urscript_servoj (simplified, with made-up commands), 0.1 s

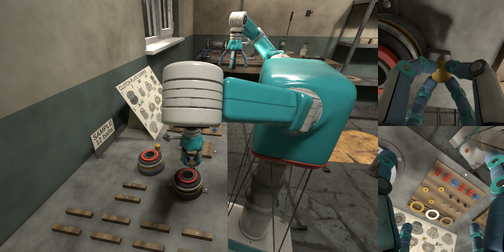R joints 91 87 -45 130 128 -106 -18, 281 -292 1152, 0 0 -100, 0 100 0, 126, tips 0 -72 123, 71 0 123, 0 71 123, -71 0 123. L joints 101 75 -110 136 -91 61 51, 321 265 906, -1 0 -100, 89 -45 -1, 18, tips 0 16 123, 15 0 122, 0 -16 123, -16 0 122. Torso joints 428. Camera 155 756 1366, 29 -81 -51, -94 -34 1
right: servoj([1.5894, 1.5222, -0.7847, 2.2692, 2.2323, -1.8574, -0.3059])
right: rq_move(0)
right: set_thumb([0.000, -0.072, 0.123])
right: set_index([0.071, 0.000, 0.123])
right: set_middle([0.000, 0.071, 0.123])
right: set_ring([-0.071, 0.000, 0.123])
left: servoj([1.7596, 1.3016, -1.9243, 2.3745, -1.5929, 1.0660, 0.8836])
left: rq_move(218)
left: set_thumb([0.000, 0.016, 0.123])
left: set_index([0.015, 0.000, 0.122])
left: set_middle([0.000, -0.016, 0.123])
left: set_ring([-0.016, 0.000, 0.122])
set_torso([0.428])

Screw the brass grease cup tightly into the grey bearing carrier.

right: servoj([1.5902, 1.5225, -0.7842, 2.2698, 2.2332, -1.8573, -0.3052])
left: servoj([1.7730, 1.3017, -1.9423, 2.3812, -1.5990, 1.0566, 0.4183])
left: rq_move(249)
left: set_thumb([0.000, 0.003, 0.116])
left: set_index([-0.001, 0.000, 0.113])
left: set_middle([0.000, 0.002, 0.113])
left: set_ring([0.002, 0.000, 0.112])
